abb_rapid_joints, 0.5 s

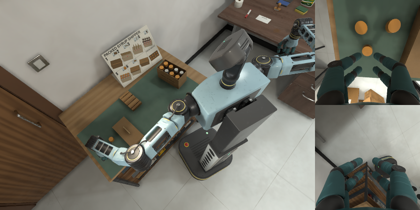R joints 77 125 -88 97 -84 81 -10, 188 -646 170, 0 0 -100, -95 32 0, 20, tips 19 -18 131, 19 18 131, -19 18 131, -19 -18 131. L joints 84 117 -107 82 -84 68 -103, 184 682 77, 0 0 -100, 38 -92 0, 25, tips 19 21 131, 19 -21 131, -19 -21 131, -19 21 131. Torso joints 778. Base. Camera -236 411 1148, 46 -12 -88, -46 -88 -12
T_ROB_R: MoveAbsJ [77.0,125.1,-88.1,96.7,-83.7,80.5,-10.3], vmax, fine, tool0;
T_ROB_R: g_MoveTo 20.1;
T_ROB_R: Set_thumb [18.5,-18.0,130.9];
T_ROB_R: Set_index [18.6,18.3,131.3];
T_ROB_R: Set_middle [-18.6,17.8,131.2];
T_ROB_R: Set_ring [-18.6,-17.9,131.1];
T_ROB_L: MoveAbsJ [84.4,116.6,-107.4,82.2,-84.3,68.2,-103.5], vmax, fine, tool0;
T_ROB_L: g_MoveTo 25.4;
T_ROB_L: Set_thumb [18.8,20.9,131.0];
T_ROB_L: Set_index [18.6,-20.7,131.1];
T_ROB_L: Set_middle [-18.6,-20.9,131.0];
T_ROB_L: Set_ring [-18.6,20.9,131.1];
Set_torso [777.9];
Set_base [0.0,0.0,0.0];

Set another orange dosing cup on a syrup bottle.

T_ROB_R: MoveAbsJ [77.0,125.2,-87.8,96.7,-83.6,80.8,-10.4], vmax, fine, tool0;
T_ROB_R: g_MoveTo 20.2;
T_ROB_R: Set_index [18.6,18.4,131.3];
T_ROB_R: Set_middle [-18.6,17.9,131.2];
T_ROB_R: Set_ring [-18.6,-18.0,131.1];
T_ROB_L: MoveAbsJ [86.9,109.8,-117.1,74.8,-80.0,61.9,-105.4], vmax, fine, tool0;
T_ROB_L: g_MoveTo 25.2;
T_ROB_L: Set_thumb [18.8,20.2,130.6];
T_ROB_L: Set_index [18.6,-20.3,131.1];
T_ROB_L: Set_middle [-18.6,-20.8,131.1];
T_ROB_L: Set_ring [-18.6,20.6,131.1];
Set_torso [776.0];
Set_base [-0.1,0.1,0.0];
